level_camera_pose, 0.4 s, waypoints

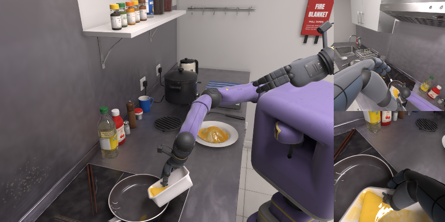R -25 692 700, -32 79 -53, -7 54 84, 0, tips 17 32 105, 26 44 106, 7 44 106. L 267 231 591, -48 62 63, 78 -4 63, 83, tips 17 11 104, 26 -92 107, 7 -92 107. Camera 784, -1 47 88, 100 2 0
R494673425468579447493554584000t500500500i500500500m500500500 L567558398452562563578496563083t500500500i500500500m500500500

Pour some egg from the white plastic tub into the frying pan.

R493674425479578441501561579000t505534480i500478483m500486493
